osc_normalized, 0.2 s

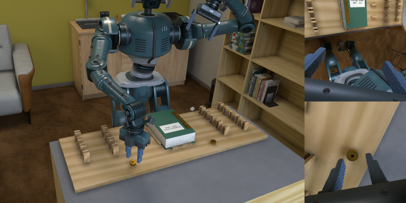R 628 -227 888, 1 0 -100, 77 64 1, 40. L 293 166 1268, 11 -41 -90, -21 -90 38, 110. Base. Camera 1456 -485 1609, -82 31 -48, 32 94 6

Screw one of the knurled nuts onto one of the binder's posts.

[-0.032, -0.018, -0.094, 0.000, 0.000, 0.000, 0.27, 0.000, 0.000, 0.000, 0.000, 0.000, 0.000, -1.00, 0.000, 0.000, 0.000]
